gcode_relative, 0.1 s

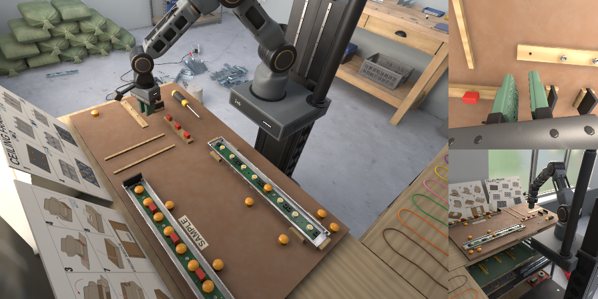R 532 -158 85, 3 2 -100, 27 -96 -1, 18. Base. Camera 850 581 680, -50 -50 -71, -77 64 9

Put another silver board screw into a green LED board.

G91 G1 X7.6 Y-15.9 Z-5.0 A0.1 B0.6 C-4.4 S17.7
